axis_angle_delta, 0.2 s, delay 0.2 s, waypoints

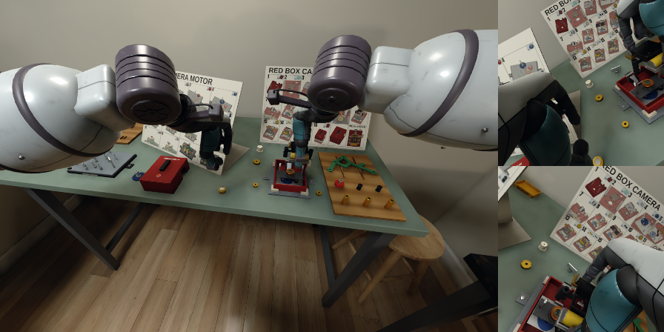R 713 -59 126, 1 -1 -100, 100 -1 1, 56, tips 22 6 154, 22 110 155, 9 55 79. L 640 141 127, 3 -11 -99, -99 12 -5, 13, tips 24 -34 133, 26 -82 135, 8 -54 93. Base. Head 9 39. Camera 262 14 422, 77 12 -63, 15 -99 0

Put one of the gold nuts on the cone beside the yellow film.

right position: 0.0 1.2 -2.1; rotation: 0.92 -0.32 0.22 0.7; gripper: 4.0; thumb: 0.0 1.5 0.0; index: 0.1 -1.5 0.0; middle: 0.0 0.0 0.1
left position: 0.0 -0.1 0.0; rotation: 0.98 0.12 -0.14 0.5; gripper: 1.3; thumb: 0.0 0.0 0.0; index: 0.0 0.0 0.0; middle: 0.0 0.0 0.0
base: 0.0 0.0 0.1
head: -0.7 0.0
